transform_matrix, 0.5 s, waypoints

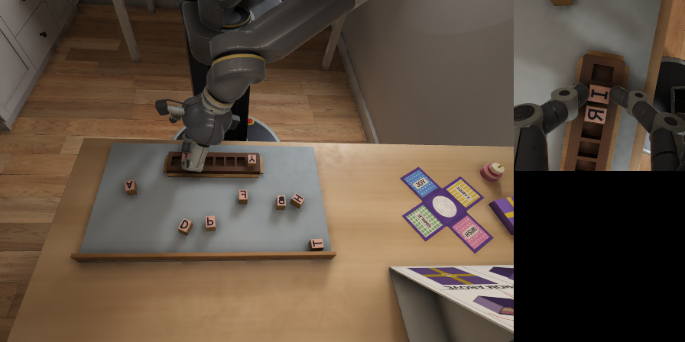R 406 -172 853, -6 -41 -91, -99 11 2, 23, tips 0 -24 176, 30 105 171, 0 22 178, -30 105 171. Camera 824 -160 1406, -51 20 -84, 27 96 7
matrix: -0.088 -0.994 -0.064 0.406 -0.906 0.106 -0.410 -0.172 0.414 0.022 -0.910 0.853; gripper: 0.023; thumb: 0.000 -0.024 0.176; index: 0.030 0.105 0.171; middle: 0.000 0.022 0.178; ring: -0.030 0.105 0.171

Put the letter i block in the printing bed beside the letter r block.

matrix: -0.087 -0.994 -0.065 0.406 -0.907 0.106 -0.408 -0.172 0.413 0.023 -0.910 0.853; gripper: 0.025; thumb: 0.000 -0.026 0.176; middle: 0.000 0.024 0.178
